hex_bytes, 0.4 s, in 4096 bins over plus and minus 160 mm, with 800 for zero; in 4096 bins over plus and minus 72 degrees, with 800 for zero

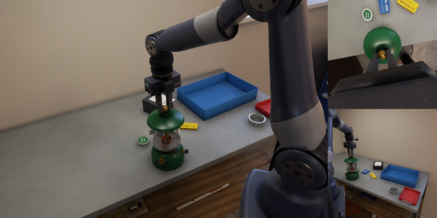R -23 454 670, 0 100 1, 86 0 51, 25. Base. Camera 710, -3 57 82, 100 6 0

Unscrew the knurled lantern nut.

8037FD7FD8017FF803A1F800800800
